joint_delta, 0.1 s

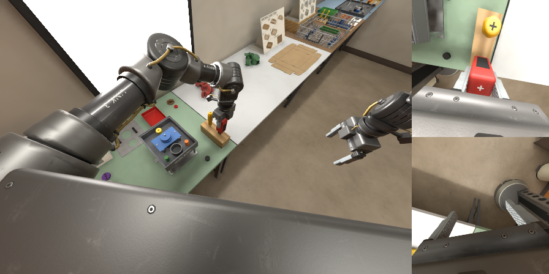R joints 115 64 -122 118 -77 5 -125, 420 -440 1127, 0 0 -100, -100 6 0, 110. L joints 91 -11 -123 62 -60 16 37, 567 -12 1007, 0 0 -100, 78 -63 0, 42. Torso joints 914. Base. Camera 118 9 1594, 51 8 -86, 15 -99 0

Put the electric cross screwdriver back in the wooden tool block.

L501495498499496497502514 B500500500
